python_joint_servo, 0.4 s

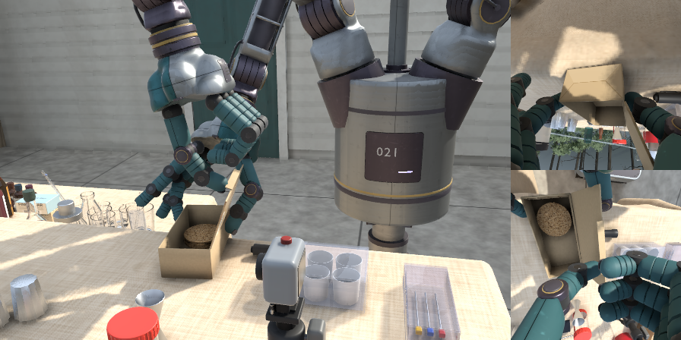R joints 21 31 7 101 -12 47 -100, 656 -320 179, 1 25 -97, -6 97 25, 0, tips 0 -4 234, 37 17 173, 0 18 173, -37 17 173. L joints -66 71 -13 103 -98 25 57, 568 -394 53, 60 -14 -79, 12 99 -8, 96, tips 0 66 231, 37 -124 232, 0 -59 235, -37 -139 226. Torso joints 234. Camera 1407 -28 470, -91 -27 -33, -27 96 -5
right.servo_j([0.360, 0.540, 0.116, 1.756, -0.205, 0.821, -1.753])
right.gripper.move(0.000)
right.move_thumb(0.000, -0.004, 0.234)
right.move_index(0.037, 0.017, 0.173)
right.move_middle(0.000, 0.018, 0.173)
right.move_ring(-0.037, 0.017, 0.173)
left.servo_j([-1.144, 1.231, -0.222, 1.794, -1.711, 0.432, 0.990])
left.gripper.move(0.096)
left.move_thumb(0.000, 0.066, 0.231)
left.move_index(0.037, -0.124, 0.232)
left.move_middle(0.000, -0.059, 0.235)
left.move_ring(-0.037, -0.139, 0.226)
torso.move(0.234)

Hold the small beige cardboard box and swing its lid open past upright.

right.servo_j([0.377, 0.539, 0.122, 1.742, -0.197, 0.837, -1.775])
right.move_thumb(0.000, 0.008, 0.228)
left.servo_j([-1.141, 1.228, -0.219, 1.792, -1.681, 0.428, 0.944])
left.gripper.move(0.097)
left.move_thumb(0.000, 0.067, 0.231)
left.move_index(0.037, -0.124, 0.233)
left.move_middle(0.000, -0.060, 0.235)
left.move_ring(-0.037, -0.140, 0.226)
